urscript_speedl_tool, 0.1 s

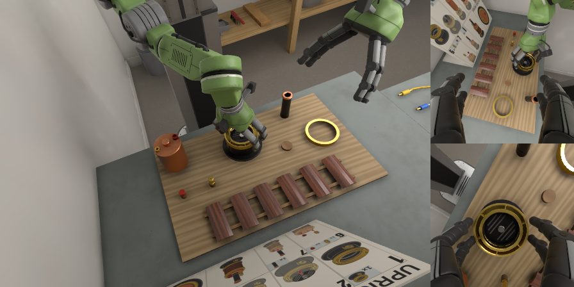R 3 550 415, 12 98 16, 80 0 -60, 97, tips 20 -58 147, 18 55 146, -18 55 146, -18 -57 146. L 201 361 404, -52 78 -33, -54 0 84, 126, tips 18 74 147, 18 -74 147, -18 -74 147, -18 74 146. Base. Camera 620, -11 81 57, 99 13 0

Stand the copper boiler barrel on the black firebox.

speedl(in_tool([0.000, 0.000, 0.000, 0.00, 0.00, 0.00]), a=5) # right
rq_move(53) # right
set_thumb([0.000, 0.000, 0.000]) # right
set_index([0.000, 0.000, 0.000]) # right
set_middle([0.000, 0.000, 0.000]) # right
set_ring([0.000, 0.000, 0.000]) # right
speedl(in_tool([0.000, 0.000, 0.000, 0.00, 0.00, 0.00]), a=5) # left
rq_move(0) # left
set_thumb([0.000, 0.000, 0.000]) # left
set_index([0.000, 0.000, 0.000]) # left
set_middle([0.000, 0.000, 0.000]) # left
set_ring([0.000, 0.000, 0.000]) # left
set_base([0.000, 0.000, 0.00])
